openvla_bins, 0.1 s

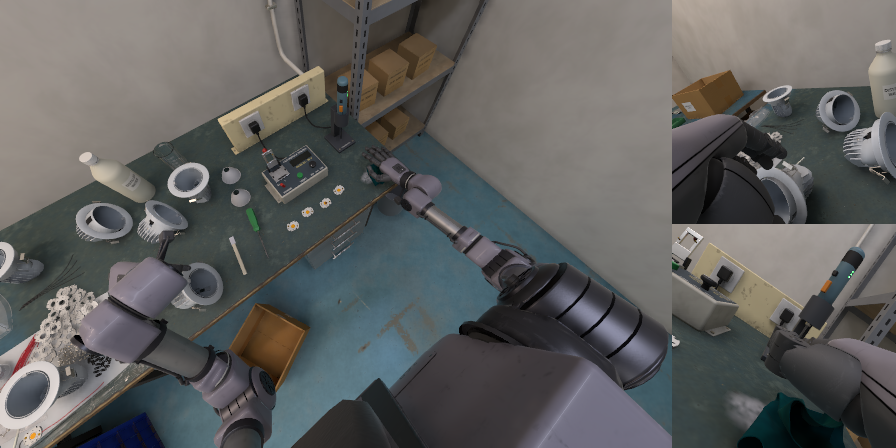R 157 -191 882, -35 0 94, -52 -83 -19, 42, tips 54 90 69, 30 142 99, 5 153 102, -20 145 97, -45 123 84. L -419 106 527, -15 12 98, 99 -1 15, 96, tips 15 12 123, 26 -105 124, 5 -106 125, -16 -106 122, -40 -102 103. Base. Camera 1526, 0 -36 -93

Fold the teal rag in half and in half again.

132 128 132 128 128 128 114 128 128 128 128 128 128 128 128 128 128 128 128 128 128 128 128 128 128 128 128 128 255 128 128 128 128 128 128 128 128 128 128 128 128 128 128 128 128 128 128
